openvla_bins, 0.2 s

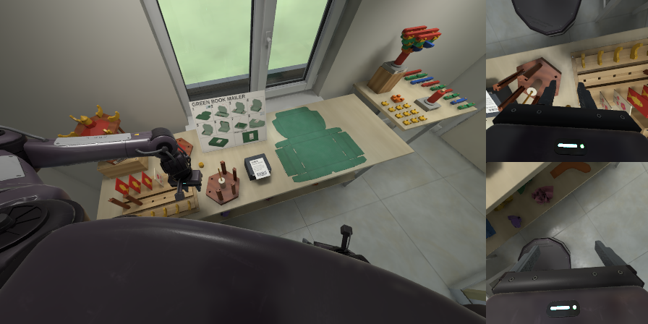R 293 314 607, 7 21 98, 97 19 -11, 110. L -211 112 680, 0 52 85, -100 3 -2, 42. Base. Camera 822, 0 -52 -85

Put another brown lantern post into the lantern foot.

128 128 128 128 128 128 255 85 130 126 128 123 120 97 128 128 128
